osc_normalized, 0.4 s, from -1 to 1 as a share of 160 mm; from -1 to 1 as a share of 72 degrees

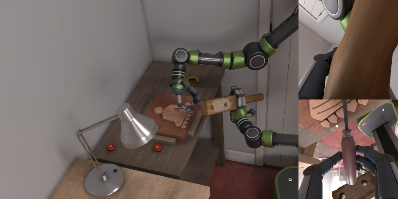R 651 -10 134, -41 38 -83, -67 -74 -1, 22, tips 0 -18 144, 12 21 146, -12 21 146. L 461 -49 195, 13 -69 71, 56 -54 -63, 0, tips 0 1 142, 12 -2 144, -12 -8 142. Base. Camera 516 1301 1275, 19 -76 -63, -98 -11 -16

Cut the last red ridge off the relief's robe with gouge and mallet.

[-0.004, 0.004, 0.002, 0.000, 0.000, 0.000, 0.89, 0.000, 0.000, 0.000, 0.000, 0.000, 0.000, 0.000, 0.000, 0.000, 0.239, -0.217, -0.192, -0.037, 0.255, -0.317, 1.00, 0.000, 0.000, 0.000, 0.000, 0.000, 0.000, 0.000, 0.000, 0.000, 0.003, -0.003, -0.001]
